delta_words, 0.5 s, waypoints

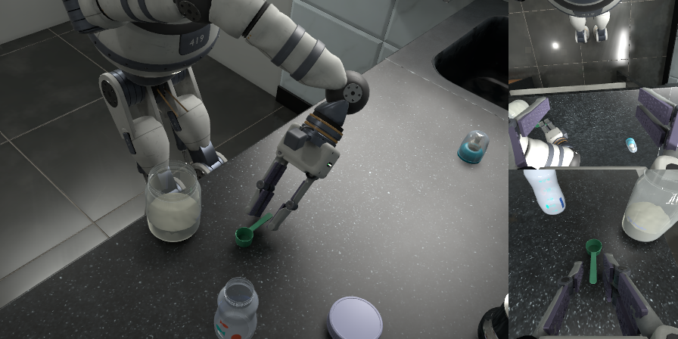R 78 625 538, -48 71 -51, -73 -1 68, 30. L 66 364 905, 0 100 -1, 73 0 68, 120. Camera 655, 6 70 71, 100 -9 0

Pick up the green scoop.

R right 2 down 2 away 4 tipnear 11 tipleft 10 L right 0 tipaway 0
